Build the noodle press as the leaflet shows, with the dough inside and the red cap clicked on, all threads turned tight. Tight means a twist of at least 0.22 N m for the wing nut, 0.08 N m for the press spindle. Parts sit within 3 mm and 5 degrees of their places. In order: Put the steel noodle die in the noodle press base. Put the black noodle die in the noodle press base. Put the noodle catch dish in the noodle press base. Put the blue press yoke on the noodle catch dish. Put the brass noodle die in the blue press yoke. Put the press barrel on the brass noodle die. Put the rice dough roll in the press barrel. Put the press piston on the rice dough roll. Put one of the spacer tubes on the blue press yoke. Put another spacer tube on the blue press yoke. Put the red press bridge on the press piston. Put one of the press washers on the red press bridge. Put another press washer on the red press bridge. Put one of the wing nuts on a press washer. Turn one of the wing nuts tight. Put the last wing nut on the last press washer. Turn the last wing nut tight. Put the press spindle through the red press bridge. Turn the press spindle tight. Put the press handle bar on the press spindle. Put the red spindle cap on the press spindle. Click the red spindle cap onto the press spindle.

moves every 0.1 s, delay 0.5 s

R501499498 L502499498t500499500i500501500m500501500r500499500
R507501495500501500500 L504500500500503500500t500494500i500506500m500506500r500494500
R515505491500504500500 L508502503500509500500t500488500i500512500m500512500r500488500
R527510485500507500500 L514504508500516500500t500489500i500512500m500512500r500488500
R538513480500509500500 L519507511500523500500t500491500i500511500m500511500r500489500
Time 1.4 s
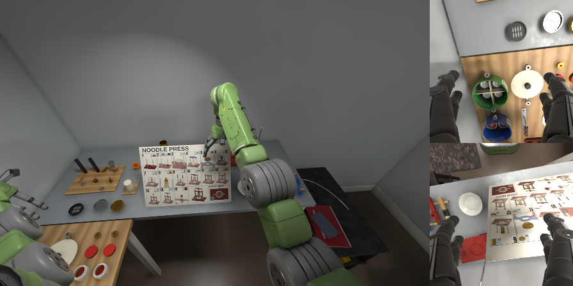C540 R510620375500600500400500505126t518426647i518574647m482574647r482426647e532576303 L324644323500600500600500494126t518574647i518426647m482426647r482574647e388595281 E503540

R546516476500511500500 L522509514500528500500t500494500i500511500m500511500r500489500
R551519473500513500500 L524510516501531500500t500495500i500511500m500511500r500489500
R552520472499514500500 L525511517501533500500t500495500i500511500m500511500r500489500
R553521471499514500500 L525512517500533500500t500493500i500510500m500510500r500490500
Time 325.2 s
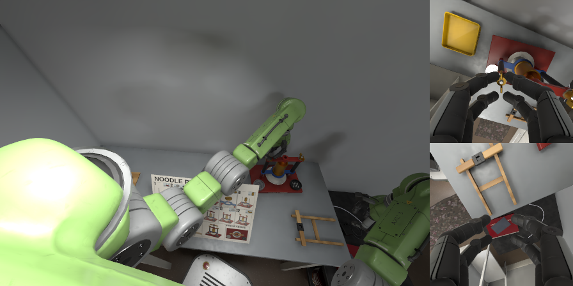C550 R637662291500600500548500588031t518476647i518523647m482523647r482477646e580614241 L564649357500600500592500538007t518512647i518490646m482489646r482510646e509598304 E528550

L499499499500442500500
L499500499499443500500
L499499499499443500500
L498499500500442500500
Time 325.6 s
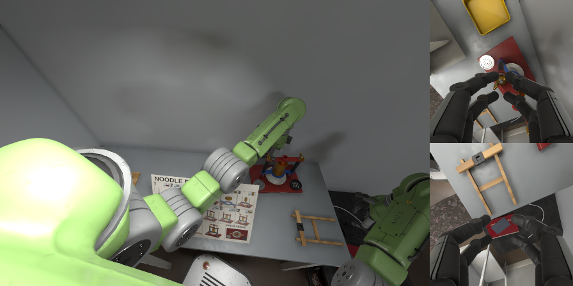C550 R637662291500600500548500588031t518476647i518523647m482523647r482477646e580614241 L564649357500600500536500593008t518512647i518488647m482489646r482512646e508593304 E528550

L498500500500442500500
L498500499500442499500
L498499499500443500500
L498499499500442500500
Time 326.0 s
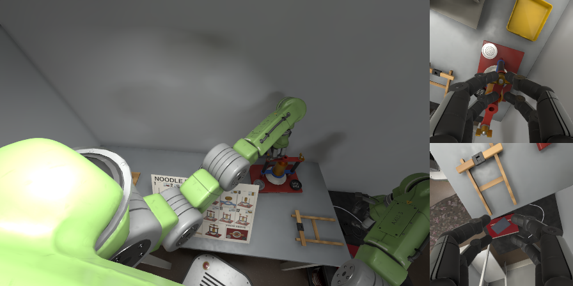C550 R637662291500600500548500588031t518476647i518523647m482523647r482477646e580614241 L565649357500600500455500589009t518512647i518488646m482489646r482512646e508588304 E528550

L499499499500442500500
L499499499500442500500
L498499499500443499500
L498499500500443499500
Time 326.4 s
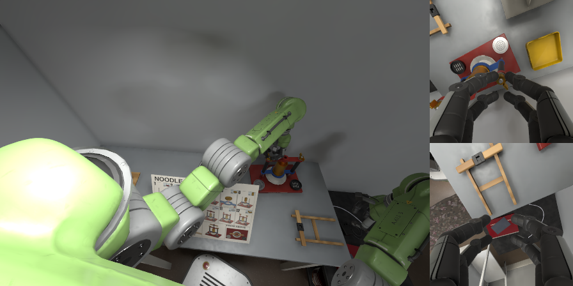C550 R637662291500600500548500588031t518476647i518523647m482523647r482477646e580614241 L564649357500600500404500526009t518512647i518488646m482489646r482512646e508585304 E528550

L498500500500442500500
L498499499500442500500
L498500499500445500500
L499503499500456500500
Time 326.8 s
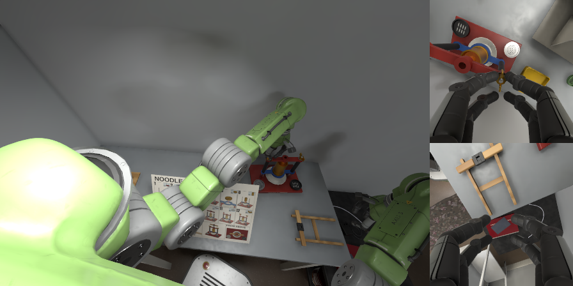C550 R637662291500600500548500588031t518476647i518523647m482523647r482477646e580614241 L565649357500600500416500446009t518512647i518488646m482489646r482512646e508585304 E528550

L499506499500471499500
L498509499500494499500
L498510500500515500500
L498506500500535500500
